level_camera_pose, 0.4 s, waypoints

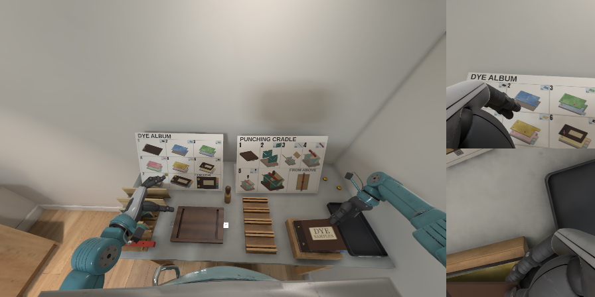R 432 621 203, -83 28 -48, 29 95 5, 1, tips 15 39 124, 24 54 125, 6 55 126. L -202 486 253, 58 63 51, 42 31 -85, 96, tips 15 12 123, 21 -106 124, 4 -106 125. Base. Camera 716, 0 72 70, 100 0 0
R608655301417528452529595505001t500500500i500500500m500500500 L450622313558563551542531415096t500500500i500500500m500500500 B500500500

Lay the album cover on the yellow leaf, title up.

R607657301422541452546589501009t500494500i500506500m500507500 L450622313559562551542530415096
